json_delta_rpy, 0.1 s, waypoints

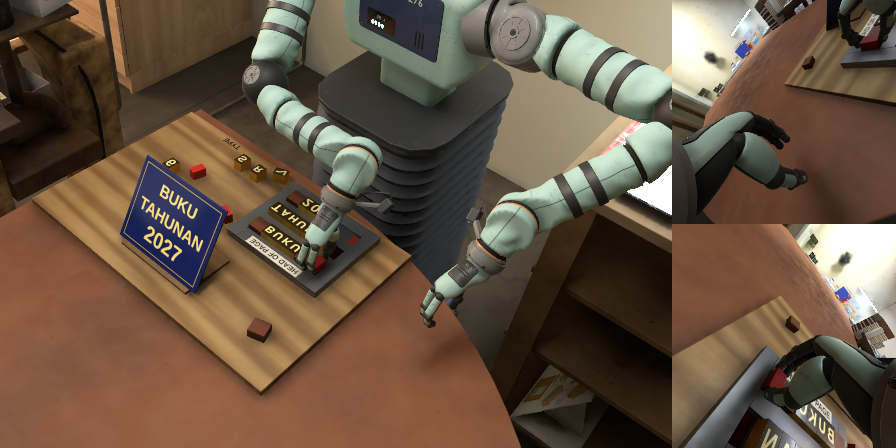R 439 125 792, 0 -2 -100, 100 -1 0, 25, tips 13 20 105, 18 58 105, 4 58 105. L 409 372 838, 0 0 -100, -97 26 0, 42, tips 13 -12 105, 18 -67 106, 3 -67 106. Base. Camera 1137 648 1771, -58 -41 -71, -64 76 9

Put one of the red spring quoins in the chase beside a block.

{"right": {"position": {"x": -0.2, "y": -0.6, "z": -4.2}, "rotation": {"roll": 0.2, "pitch": -0.4, "yaw": 0.0}, "grip": 0.13, "thumb": {"thumb_x": 0.7, "thumb_y": 14.1, "thumb_z": -3.8}, "index": {"index_x": -0.5, "index_y": -9.2, "index_z": -2.5}, "middle": {"middle_x": 0.1, "middle_y": -4.6, "middle_z": -1.6}}, "left": {"position": {"x": 0.0, "y": -0.5, "z": 0.1}, "thumb": {"thumb_x": 0.1, "thumb_y": 0.0, "thumb_z": 0.0}, "index": {"index_x": -0.1, "index_y": -0.6, "index_z": -0.1}, "middle": {"middle_x": 0.0, "middle_y": -0.1, "middle_z": 0.0}}, "base": {"forward": 0.0, "left": 0.6, "turn_left": 0.0}}
